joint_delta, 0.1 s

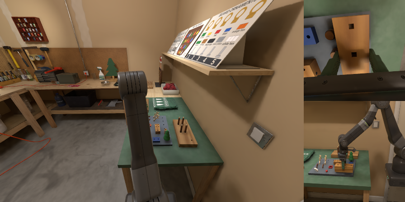R joints -16 39 90 0 51 16, 540 73 78, 0 0 -100, 1 100 0, 58. Torso joints 483. Base. Camera -76 -1 693, 88 -2 -47, -2 -100 0

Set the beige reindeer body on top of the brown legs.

R514473483500545568490 B500500500
